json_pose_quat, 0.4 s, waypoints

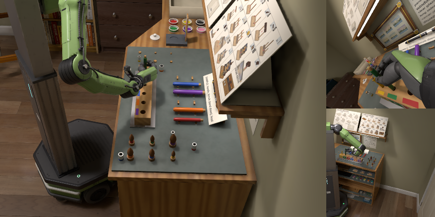R 315 -273 966, 35 91 -22, 93 -36 1, 9, tips 15 34 125, 24 59 125, 7 58 126, -10 43 56. Base. Camera -360 -1404 1972, 41 59 -70, 84 -54 4
{"arm": {"position": [0.315, -0.273, 0.966], "rotation": [0.351, -0.641, -0.445, -0.517], "gripper": 0.009, "thumb": [0.015, 0.034, 0.125], "index": [0.024, 0.059, 0.125], "middle": [0.007, 0.058, 0.126], "ring": [-0.010, 0.043, 0.056]}, "base": [0.000, 0.000, 0.000]}

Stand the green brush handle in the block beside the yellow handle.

{"arm": {"position": [0.315, -0.273, 0.954], "rotation": [0.338, -0.654, -0.430, -0.523], "gripper": 0.000, "thumb": [0.017, 0.052, 0.119], "index": [0.022, 0.050, 0.123], "middle": [0.006, 0.050, 0.122], "ring": [-0.010, 0.044, 0.056]}}
